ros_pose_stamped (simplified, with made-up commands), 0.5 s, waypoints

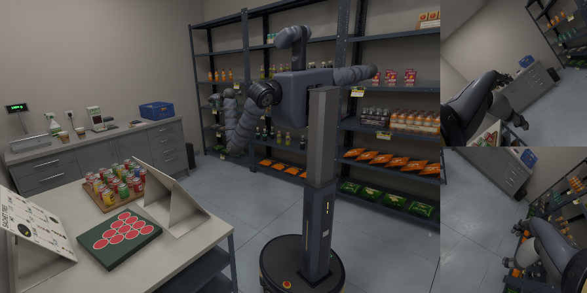R 423 -450 333, 0 0 -100, 97 26 0, 62, tips 15 9 124, 24 85 125, 6 85 125, -10 40 66, -21 39 60. L 538 225 399, 57 0 -82, -82 0 -57, 96, tips 15 12 123, 21 -106 124, 4 -106 125, -13 -107 122, -28 -104 102. Base. Camera -852 946 694, 83 -43 -34, -49 -87 -9
right_pose: {position: {x: 0.4231, y: -0.4503, z: 0.3325}, orientation: {x: -0.610, y: -0.792, z: 0.001, w: 0.002}}
right_gripper: {position: 0.0615}
right_thumb: {thumb_x: 0.0149, thumb_y: 0.0086, thumb_z: 0.1242}
right_index: {index_x: 0.0235, index_y: 0.0851, index_z: 0.1253}
right_middle: {middle_x: 0.0059, middle_y: 0.0851, middle_z: 0.1252}
right_ring: {ring_x: -0.0101, ring_y: 0.0403, ring_z: 0.0663}
right_little: {little_x: -0.0214, little_y: 0.0389, little_z: 0.0599}
left_pose: {position: {x: 0.5385, y: 0.2247, z: 0.3985}, orientation: {x: -0.675, y: 0.674, z: -0.212, w: 0.212}}
left_gripper: {position: 0.0960}
left_thumb: {thumb_x: 0.0150, thumb_y: 0.0120, thumb_z: 0.1231}
left_index: {index_x: 0.0211, index_y: -0.1057, index_z: 0.1242}
left_middle: {middle_x: 0.0040, middle_y: -0.1062, middle_z: 0.1253}
left_ring: {ring_x: -0.0126, ring_y: -0.1069, ring_z: 0.1215}
left_little: {little_x: -0.0281, little_y: -0.1044, little_z: 0.1022}
base: {forward: 0.0000, left: 0.0000, turn_left: 0.000}

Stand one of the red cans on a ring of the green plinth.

right_pose: {position: {x: 0.4222, y: -0.4489, z: 0.3335}, orientation: {x: -0.615, y: -0.789, z: 0.001, w: 0.000}}
right_gripper: {position: 0.0614}
right_thumb: {thumb_x: 0.0151, thumb_y: 0.0083, thumb_z: 0.1242}
right_index: {index_x: 0.0235, index_y: 0.0858, index_z: 0.1253}
right_middle: {middle_x: 0.0060, middle_y: 0.0855, middle_z: 0.1249}
right_ring: {ring_x: -0.0102, ring_y: 0.0405, ring_z: 0.0660}
right_little: {little_x: -0.0208, little_y: 0.0387, little_z: 0.0593}
left_pose: {position: {x: 0.5382, y: 0.2256, z: 0.3986}, orientation: {x: -0.675, y: 0.674, z: -0.212, w: 0.211}}
base: {forward: 0.1277, left: 0.0210, turn_left: 0.335}
